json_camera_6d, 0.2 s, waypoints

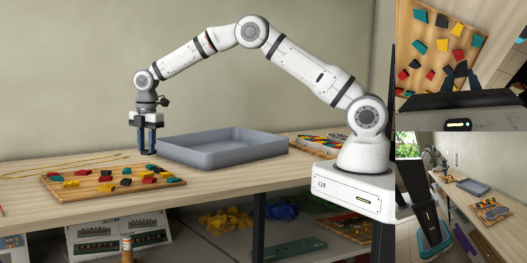R -167 55 1641, -1 98 19, 83 12 -55, 32. Base. Camera 492, 1 -98 -19
{"arm": {"position": [-0.167, 0.055, 1.641], "rotation": [0.562, -0.148, 0.814, 0.827, 0.117, -0.550], "gripper": 0.032}, "base": [0.000, 0.000, 0.000]}

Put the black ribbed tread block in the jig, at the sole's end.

{"arm": {"position": [-0.167, 0.055, 1.641], "rotation": [0.562, -0.148, 0.814, 0.827, 0.118, -0.550], "gripper": 0.028}, "base": [-0.044, 0.000, 0.000]}
